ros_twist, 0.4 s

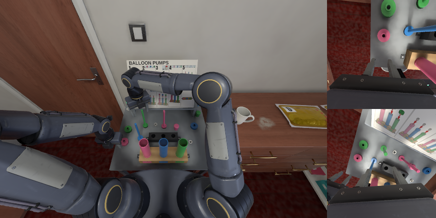R 445 125 231, -1 0 -100, 50 -87 0, 61. L 293 260 123, 0 0 -100, 0 -100 0, 36. Base. Camera 49 1 744, 63 0 -78, 0 -100 0

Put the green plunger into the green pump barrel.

right_twist: {linear: {x: 0.093, y: 0.016, z: -0.028}, angular: {x: 0.00, y: 0.00, z: 0.00}}
right_gripper: {position: 0.061}
left_twist: {linear: {x: -0.001, y: 0.001, z: 0.000}, angular: {x: 0.00, y: 0.00, z: 0.00}}
left_gripper: {position: 0.036}
cmd_vel: {linear: {x: 0.000, y: 0.000}, angular: {z: 0.000}}
